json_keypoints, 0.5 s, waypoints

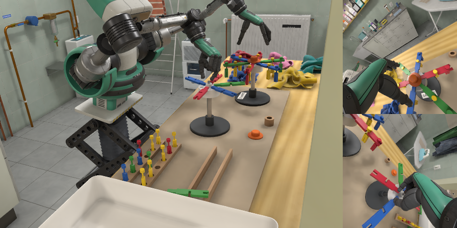R 459 -18 208, -10 -26 -96, 99 -5 -9, 10, tips 15 28 124, 15 64 125, 7 43 74, -10 40 66, -21 39 59. L 561 275 267, 0 -1 -100, -98 -18 0, 96, tips 15 12 123, 21 -106 124, 4 -106 125, -13 -107 122, -28 -104 102. Base. Camera 851 -1135 640, -40 80 -44, 91 42 -7
{"right": {"points": [471.5, 13.0, 323.3, 444.3, -17.1, 209.4, 474.4, -18.7, 206.6], "thumb": [15.0, 28.3, 124.5], "index": [15.2, 63.7, 125.2], "middle": [6.6, 43.4, 74.1], "ring": [-10.3, 40.1, 65.7], "little": [-21.2, 39.4, 59.3]}, "left": {"points": [560.9, 275.6, 386.5, 504.2, 264.4, 266.4, 618.4, 285.1, 266.7], "thumb": [15.1, 12.0, 123.1], "index": [21.1, -105.7, 124.2], "middle": [4.0, -106.2, 125.3], "ring": [-12.5, -106.9, 121.5], "little": [-28.1, -104.4, 102.2]}, "base": [0.0, 0.0, 0.000]}

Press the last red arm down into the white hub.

{"right": {"points": [471.3, 14.1, 307.0, 442.0, -16.6, 193.5, 474.6, -18.3, 190.3], "thumb": [15.1, 28.1, 124.5], "index": [14.3, 68.3, 126.2], "middle": [6.6, 43.4, 73.6], "little": [-21.5, 39.4, 58.8]}, "left": {"points": [562.0, 275.2, 386.2, 505.2, 264.0, 266.1, 619.3, 284.7, 266.2]}}
